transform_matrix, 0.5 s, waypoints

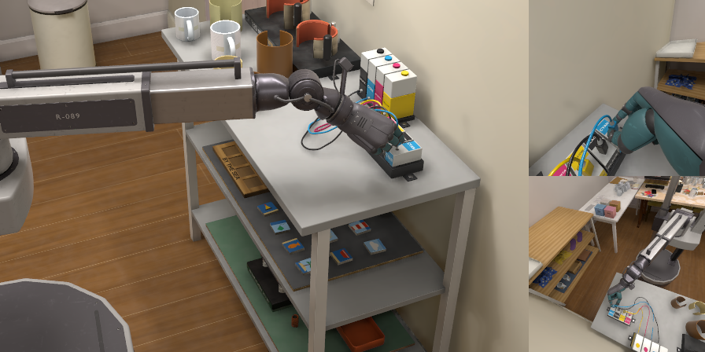R 886 -140 91, 64 35 -68, 46 -89 -1, 0, tips 15 37 121, 16 61 122, 7 32 70, -8 28 64, -17 31 57. Base. Camera 250 -1534 1105, 20 78 -59, 97 -25 -1
matrix: 0.610 0.465 0.642 0.886 0.311 -0.885 0.345 -0.140 0.729 -0.010 -0.685 0.091; gripper: 0.000; thumb: 0.015 0.037 0.121; index: 0.016 0.061 0.122; middle: 0.007 0.032 0.070; ring: -0.008 0.028 0.064; little: -0.017 0.031 0.057
base: 0.000 0.000 0.000

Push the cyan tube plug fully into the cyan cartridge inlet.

matrix: 0.605 0.464 0.647 0.887 0.310 -0.886 0.346 -0.141 0.734 -0.009 -0.679 0.084; thumb: 0.018 0.052 0.116; index: 0.018 0.047 0.118; ring: -0.008 0.028 0.063
